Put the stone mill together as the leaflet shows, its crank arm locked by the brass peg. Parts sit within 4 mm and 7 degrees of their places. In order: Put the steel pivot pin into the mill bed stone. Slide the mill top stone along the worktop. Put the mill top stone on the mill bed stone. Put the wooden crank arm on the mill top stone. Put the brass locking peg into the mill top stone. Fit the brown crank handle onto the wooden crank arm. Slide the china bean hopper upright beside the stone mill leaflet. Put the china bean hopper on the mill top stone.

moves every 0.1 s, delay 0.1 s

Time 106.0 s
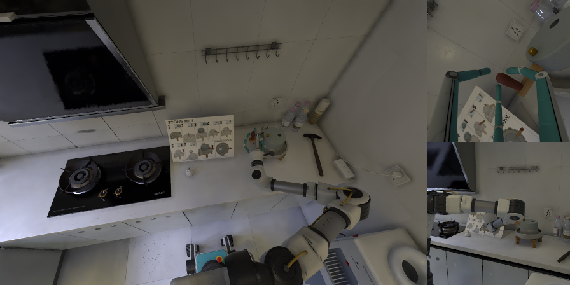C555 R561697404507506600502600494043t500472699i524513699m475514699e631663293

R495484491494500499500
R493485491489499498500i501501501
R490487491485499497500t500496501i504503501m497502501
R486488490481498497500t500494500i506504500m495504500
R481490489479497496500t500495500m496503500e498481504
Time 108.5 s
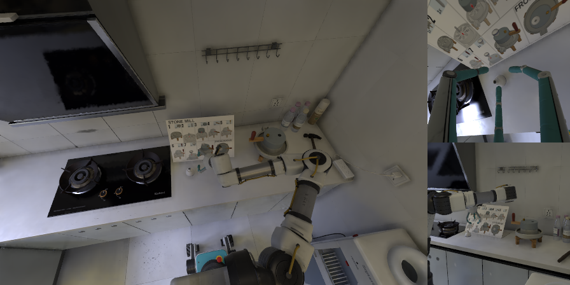C555 R481720368462579547550561438055t500466699i530517700m471517699e599649326

R470527489512488513500
R479522492511490511500
R488514496509493509500
R493508498507496506500
R496504499
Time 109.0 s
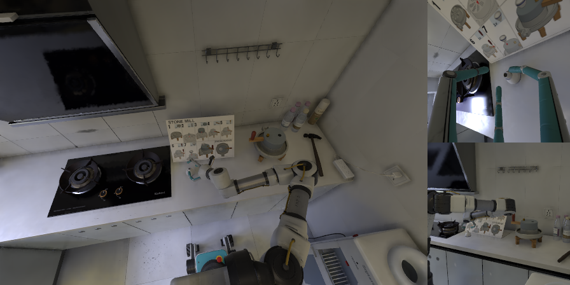C555 R467730365441563551547578458055t500466699i530517700m471517699e599670325

R498502499502499502500
R498501499501499501500
R499501499501499501500
hold
hold
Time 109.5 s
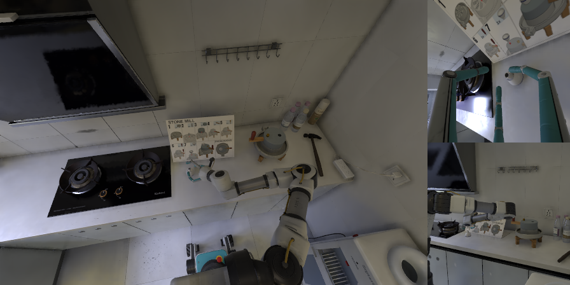C555 R466731365438559552545581462055t500466699i530517700m471517699e600674323

hold
R496507501t500503500i497498500m502499500
R493516504t500505500i495497500m504498500
R492521505m504498500
R492520505t500505500i496498500m504498500
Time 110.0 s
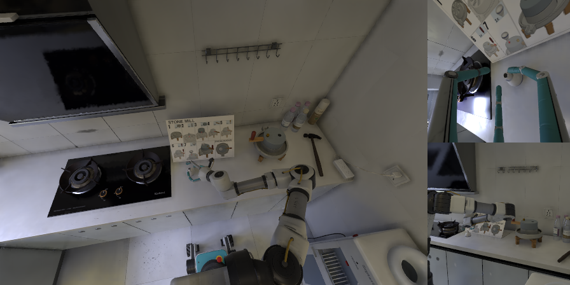C555 R465735366437559552545581462048t500470699i526515700m473516699e599676324

R493516504t500501500m501499500
R494512503t500506499i492495498m507496499
R496508502t500501500i499499500m500499500
R497506501t500505499i495497499m505497499
R497504500t500498501i503502501m498501501
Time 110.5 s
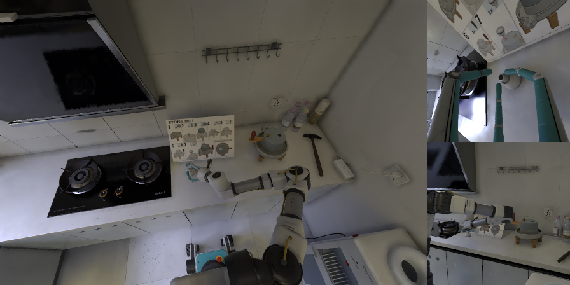C555 R463742368437559552545581462036t500475699i520511699m478512699e596680324

R498502500m499501501
hold
hold
Rt500503500i497499500m503498500
R499499499t500509500i492496500m508496500
Rt500502499i498499499m502499499
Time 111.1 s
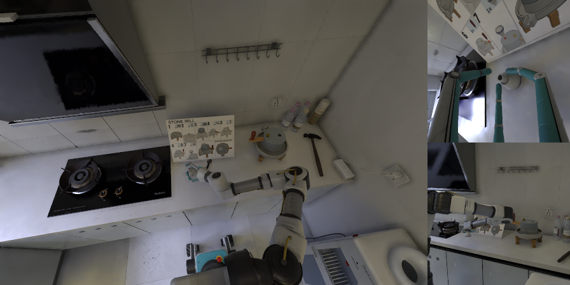C555 R462743368437558552545581462038t500474700i522513700m478513700e595681324

Rt500506498i493495498m507496498
Rt500503500i498499500m502499500
Rt500503501i498498501m502498501
Rt500502501i502501501m498501501
Rt500501499i498499499m502499499
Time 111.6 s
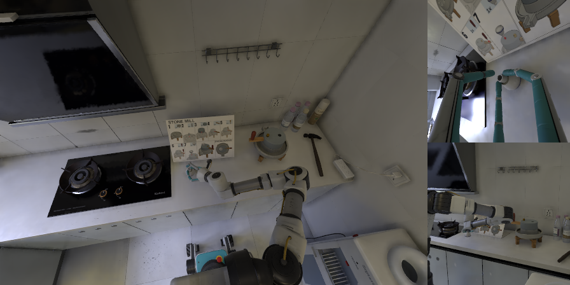C555 R462743368437558552545581462023t500482700i516509700m484509700e595681324

Rt500505498i492496497m508496497
Rt500506498i490495497m510494497
hold
hold
hold
